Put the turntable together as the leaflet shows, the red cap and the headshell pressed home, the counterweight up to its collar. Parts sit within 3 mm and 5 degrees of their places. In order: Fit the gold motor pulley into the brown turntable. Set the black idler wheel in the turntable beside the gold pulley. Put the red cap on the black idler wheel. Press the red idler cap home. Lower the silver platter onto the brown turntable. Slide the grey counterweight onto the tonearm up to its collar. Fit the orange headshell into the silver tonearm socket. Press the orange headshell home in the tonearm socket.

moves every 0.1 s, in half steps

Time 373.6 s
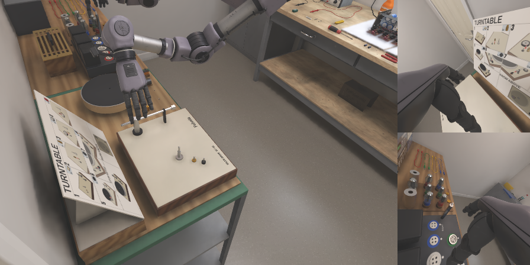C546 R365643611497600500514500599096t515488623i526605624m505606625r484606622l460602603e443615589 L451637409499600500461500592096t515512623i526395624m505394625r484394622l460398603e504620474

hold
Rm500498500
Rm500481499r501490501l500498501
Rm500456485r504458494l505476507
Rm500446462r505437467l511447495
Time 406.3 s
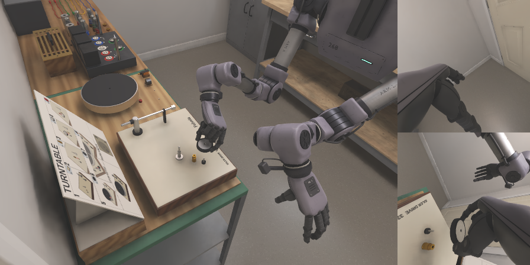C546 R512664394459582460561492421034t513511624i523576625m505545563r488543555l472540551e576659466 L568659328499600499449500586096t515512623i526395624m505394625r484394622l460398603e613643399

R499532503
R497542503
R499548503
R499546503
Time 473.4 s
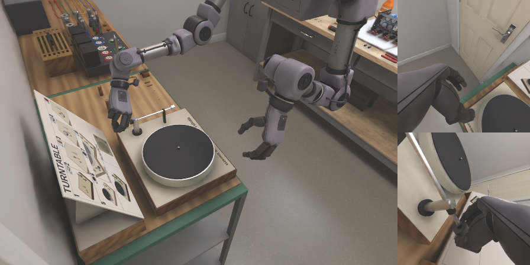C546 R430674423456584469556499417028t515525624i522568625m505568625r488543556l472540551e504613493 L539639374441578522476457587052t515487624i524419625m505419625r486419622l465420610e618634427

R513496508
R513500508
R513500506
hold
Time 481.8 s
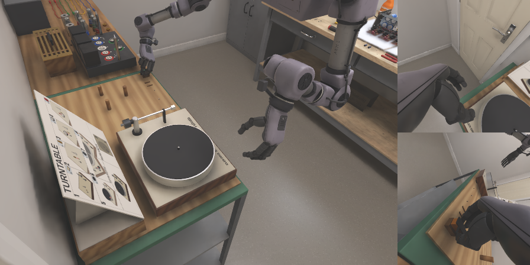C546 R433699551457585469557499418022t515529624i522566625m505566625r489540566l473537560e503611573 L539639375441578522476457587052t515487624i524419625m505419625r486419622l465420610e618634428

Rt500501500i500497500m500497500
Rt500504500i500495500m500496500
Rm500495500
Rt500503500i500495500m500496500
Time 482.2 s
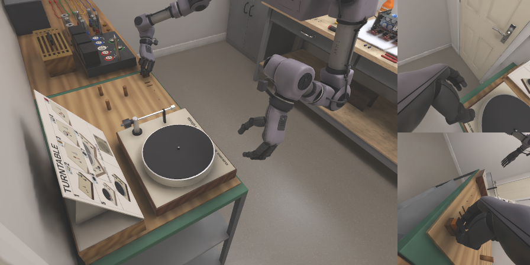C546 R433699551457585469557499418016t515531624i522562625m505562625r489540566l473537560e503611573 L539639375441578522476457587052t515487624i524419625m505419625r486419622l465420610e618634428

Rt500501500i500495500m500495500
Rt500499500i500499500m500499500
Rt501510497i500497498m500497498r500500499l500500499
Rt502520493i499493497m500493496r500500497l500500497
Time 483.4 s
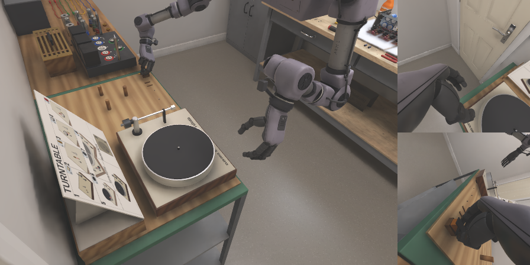C546 R433699551457585469557499418011t515534624i522560625m505560625r489540558l473538553e503611573 L539639375441578522476457587052t515487624i524419625m505419625r486419622l465420610e618634428

R500484500
R501474497r500501499l500501499
R506464492t503515495i499492497m500492497
R514460478r500501499l500501499
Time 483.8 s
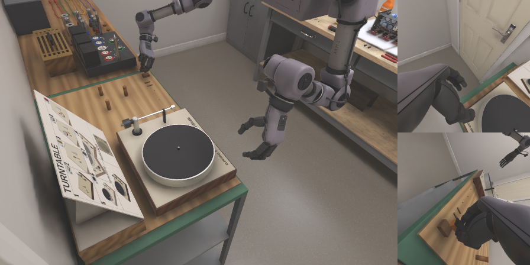C546 R434694550457585470557499418011t514534624i522560625m505560625r488542557l473539552e507610579 L539639375441578522476457587052t515487624i524419625m505419625r486419622l465420610e618634427

R521462463r500501499l500501499
R532464445499502498500t502515495r500501499
R542466431
R549466420497502499500t502516494i499491497m500492496
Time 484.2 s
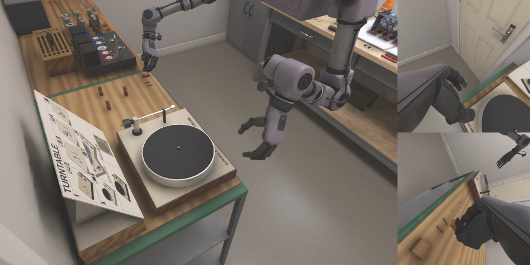C546 R442685537457586471556499417011t515534624i522560625m505560625r488543555l472540551e515608587 L539639375441578522476457587052t515487624i524419625m505419625r486419622l465420610e618634427

R551466415498502501500t502515495i499492497
R552466412498504501500
R552466412
R552466412497502499500m500493497
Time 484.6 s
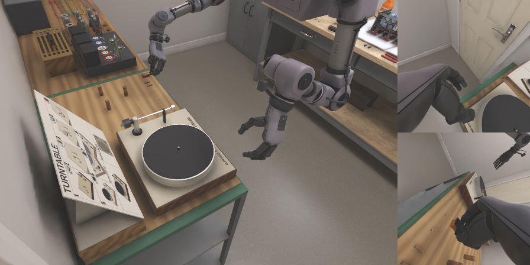C546 R452679521457585471554499416011t515533624i522560625m505560625r488543555l472540551e524610589 L539639375441578522476457587052t515487624i524419625m505419625r486419622l465420610e618634428

R551466413499502498500
R551468415499502498500
R551468415
R551466413498502501500
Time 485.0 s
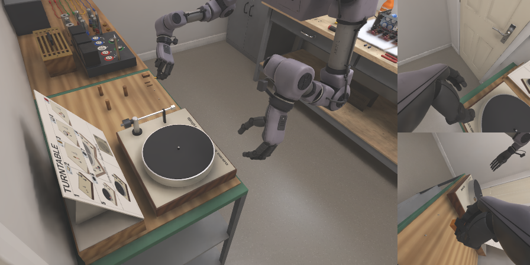C546 R464670500457586471553498415011t515533624i522560625m505560625r488543555l472540551e535620580 L539639375441578522476457587052t515487624i524419625m505419625r486419622l465420610e618634428

R552466410500504500500
R547470421
R542474431499502498500
R531478447
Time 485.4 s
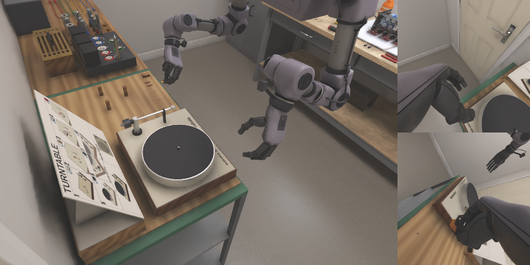C546 R473665485457586472551498414011t515533624i522560625m505560625r488543555l472540551e548632558 L539639374441578522476457587052t515487624i524419625m505419625r486419622l465420610e618634428

R520486466
R511494483
R504498494
hold
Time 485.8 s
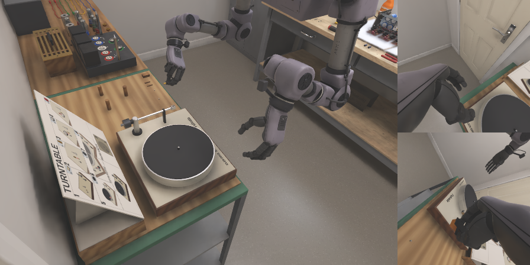C546 R476663481457586472551497414011t515533624i522560625m505560625r488543555l472540551e552634549 L539639375441578522476457587052t515487624i524419625m505419625r486419622l465420610e618634428

hold
B498504502
B492515506
B486529511
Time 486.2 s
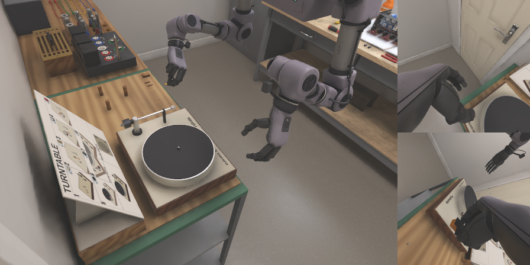C546 R477663479457586472551498414011t515533624i522560625m505560625r488543555l472540551e554634548 L541639373441578522475457587052t515487624i524419625m505419625r486419622l465420610e620634426

B482537515
B483534515
B488522510
hold
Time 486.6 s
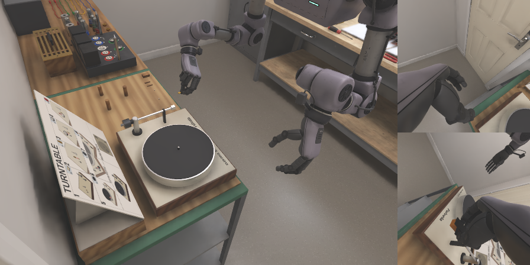C546 R492663465458586470555497416011t515533624i522560625m505560625r488543555l472540551e564634538 L560639363440578519472457586052t515487624i524419625m505419625r486419622l465420610e636634420

hold
hold
hold
hold
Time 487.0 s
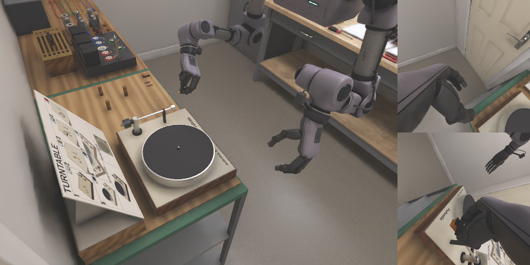C546 R491663466458586470555497416011t515533624i522560625m505560625r488543555l472540551e564634538 L559639363440578519472457586052t515487624i524419625m505419625r486419622l465420610e636634420

hold
R500506500
R500516500
R502530495
R502538489
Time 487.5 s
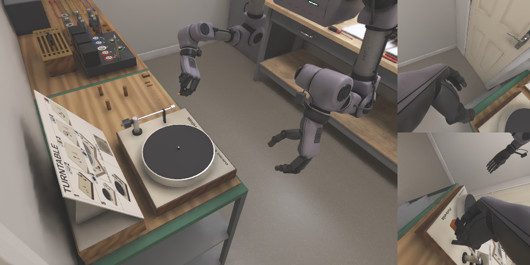C546 R491666466458586470555497416011t515533624i522560625m505560625r488543555l472540551e565634537 L559639363440578519472457586052t515487624i524419625m505419625r486419622l465420610e636634420

R503538478
R502532470
R503520472
R502510482
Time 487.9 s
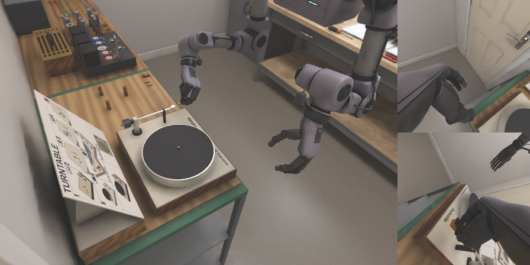C546 R492673460458586470555497416011t515533624i522560625m505560625r488543555l472540551e568635529 L559639363440578519472457586052t515487624i524419625m505419625r486419622l465420610e636634420

hold
R499500498
hold
hold
R497500499501502497500
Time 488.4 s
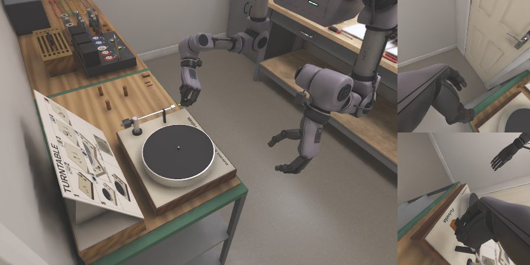C546 R492673459458586470555497416011t515533624i522560625m505560625r488543555l472540551e568635528 L559639363440578519472457586052t515487624i524419625m505419625r486419622l465420610e636634420

R494500496501504497500
R494500494501506497500
R494502494501506496500
R492502494502506495500
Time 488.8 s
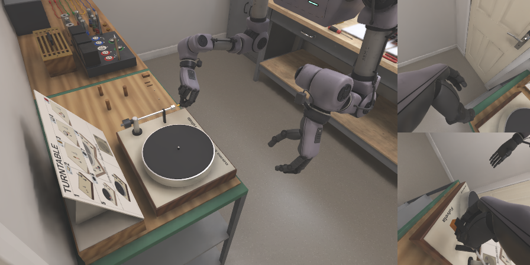C546 R491674459459587472552497415011t515533624i522560625m505560625r488543555l472540551e567635526 L559639363440578519472457586052t515487624i524419625m505419625r486419622l465420610e636634420

R490500495503506497500
R491500492501504497500
R489500493
R487498494
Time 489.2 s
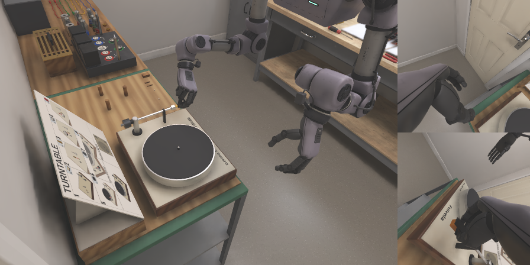C546 R489674457461588474549497413011t515533624i522560625m505560625r488543555l472540551e565635523 L559639363440578519472457586052t515487624i524419625m505419625r486419622l465420610e636634420

R487498494
R485496493t502516494m500492496
R484496491t502519493i499490497m500491496
R492496494t501521492i499488496
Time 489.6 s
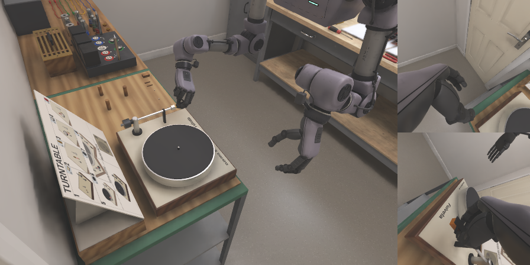C546 R487674456461589475549497413010t517534623i522561625m505559624r488543555l472540551e563635522 L559639363441578519472457586052t515487624i524419625m505419625r486419622l465420610e636634420

R497498499t500521492i499487496m500490496
R501498502
R503500503m500490495
hold
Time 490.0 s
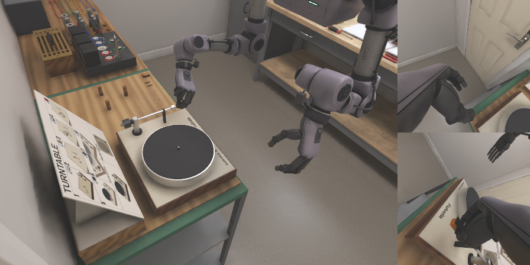C546 R487674457461588475549497413010t516534623i522560625m505559625r488543555l472540551e564635523 L559639363440578519472457586052t515487624i524419625m505419625r486419622l465420610e636634420

hold
hold
Rt501511497i500494498m500495498
Rt501500500i500500501m500499500
Rt500499500i500501500m500501500
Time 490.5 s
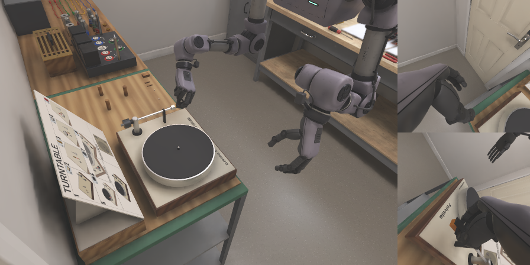C546 R487674457461588474549497413012t516533624i522561626m505560625r488543555l472540551e564635523 L559639363440578519472457586052t515487624i524419625m505419625r486419622l465420610e636634420

hold
Rt500500499i500501499m500501499
Ri500501500m500501500
Rt500496500i500505500m500505500r500500501
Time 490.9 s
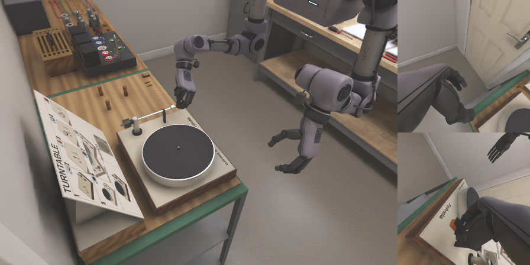C546 R488674457461588474549497413015t516531623i522562625m505561625r488543555l472540551e564635523 L559639363440578519472457586052t515487624i524419625m505419625r486419622l465420610e636634420

Rt500491501i501508500m500511500r500498505l500499504
Rm500509500r500497506
Rt499496500m500504500r500498507l500499505
Rt499499500r500499505l500499504
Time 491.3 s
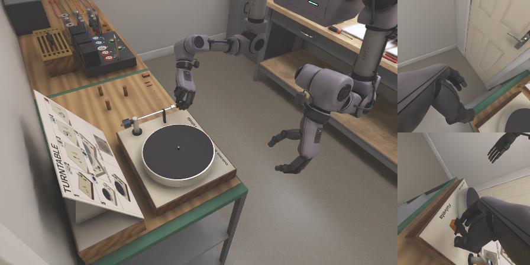C546 R488674457461588474549497413032t515523624i523570625m505571625r489540562l473539555e564635523 L559639363440578519472457586052t515487624i524419625m505419625r486419622l465420610e636634420

Rr500500504l500499504
R500496500
R502486499
R503478501
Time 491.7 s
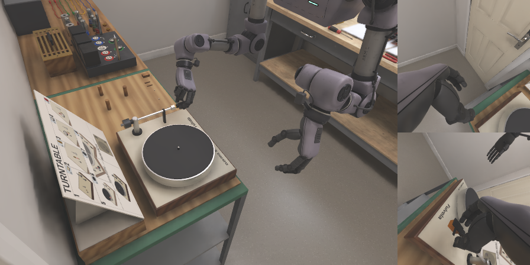C546 R488672457461588474549497413032t515523624i523570625m505571625r489540566l473538559e564635523 L559639363440578519472457586052t515487624i524419625m505419625r486419622l465420610e636634420

R503470503
R508474512
R519484523
R532496538
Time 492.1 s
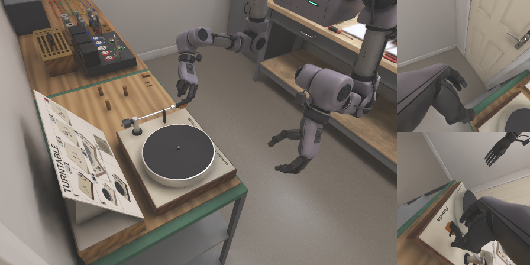C546 R491667460460588475549497413032t515523624i523570625m505571625r489540566l473538559e566635525 L559639363440578519472457586052t515487624i524419625m505419625r486419622l465420610e636634420

R542504549
R540514550
R530524538
R516528522
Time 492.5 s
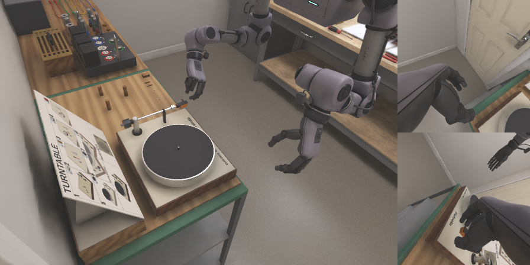C546 R498671469460588474549497413032t515523624i523570625m505571625r489540566l473538559e573633538 L559639363440578519472457586052t515487624i524419625m505419625r486419622l465420610e636634420

R505526509
R500518500
hold
hold
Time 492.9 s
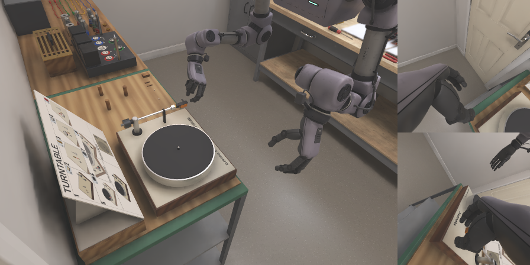C546 R498674470461588474549497413032t515523624i523570625m505571625r489540566l473538559e574632539 L559639363440578519472457586052t515487624i524419625m505419625r486419622l465420610e636634420

hold
R494504496
R487508492
R482506489
R482500491
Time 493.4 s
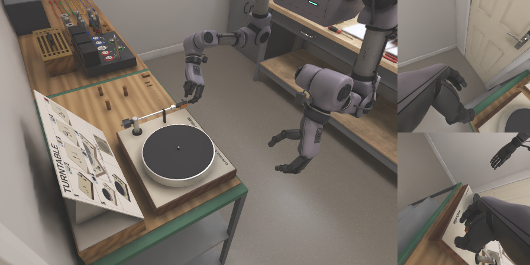C546 R496675468461588474549497413032t515523624i523570625m505571625r489540566l473538559e571633538 L559639363440578519472457586052t515487624i524419625m505419625r486419622l465420610e636634420

R482496491
R482494491
R480492490
R475492488
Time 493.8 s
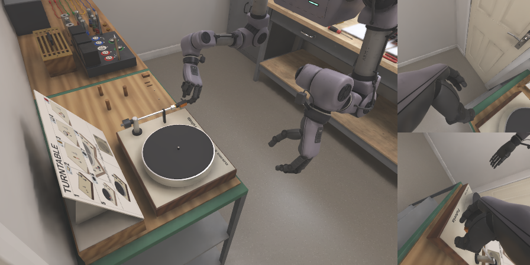C546 R495675468462589475549497413031t515523624i523570625m505568624r489540566l473538559e568634536 L560639363441578519472457586052t515487624i524419625m505419625r486419622l465420610e636634420

R470492485m500503502
R468492481m500505503
R468490481m500506504
R471490483m500507504
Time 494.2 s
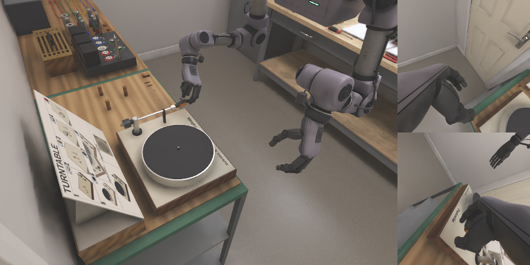C546 R494675467463589475551497414030t515523624i523570625m505566623r489540566l473538559e566634536 L560639364441578519472457586052t515487624i524419625m505419625r486419622l465420610e636634420

R476492487m500509505
R484496491m500510505
R494500496m500510505
R504502501m500510504
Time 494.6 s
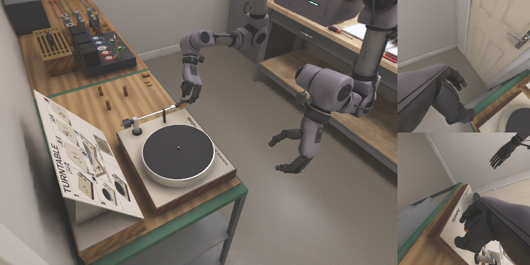C546 R494675468462589474550497414031t515523624i523570625m505569626r489540566l473538559e568634537 L559639363441578519472457586052t515487624i524419625m505419625r486419622l465420610e636634420

R513500506m500509503
R518496511t500499500i500502500m500506501
R512480511t500495500i500505500m500503498
R501462508t500492500i501508500m500502497
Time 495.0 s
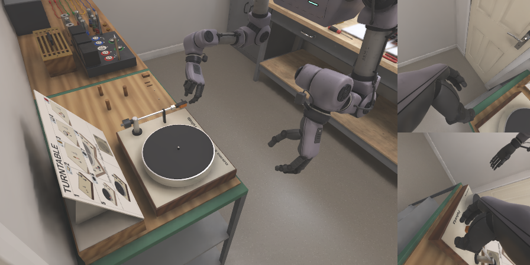C546 R497674469461588474549497413037t515523624i523572625m505578628r489540566l473538559e572633539 L559639363440578519472457586052t515487624i524419625m505419625r486419622l465420610e636634420

R489440506t500493500
R485428505
R484428503t500498500
R486438503i500501500
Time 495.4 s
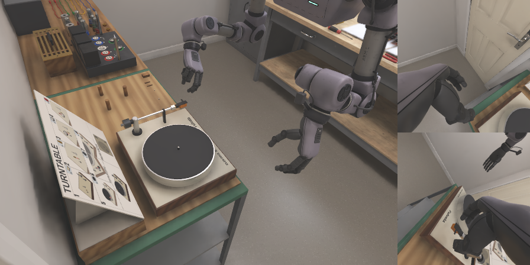C546 R495661471460588475549497413049t515515624i523579625m505580625r489540566l473538559e566632543 L559639363440578519472457586052t515487624i524419625m505419625r486419622l465420610e636634420

R490456501
R494472502
R498488501
hold
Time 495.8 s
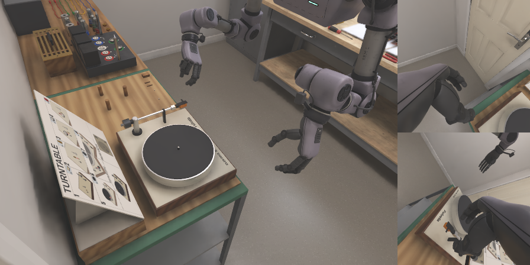C546 R493652471461588475549497413050t515515624i523579625m505580625r489540566l473538559e561632545 L559639363440578519472457586052t515487624i524419625m505419625r486419622l465420610e636634420

hold
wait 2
L499502503498504501500l500499500
L498504505496508501500
L495510510490514501500
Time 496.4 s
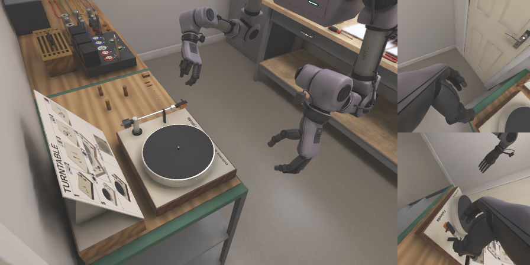C546 R493652471461588474549497413050t515515624i523579625m505580625r489540566l473538559e561632545 L559639364441578520474458587052t515487624i524419625m505419625r486419622l465419610e636634421

L490512514486520503500
L488518519482526504500
L488520519480530505500
L488520521480530505500
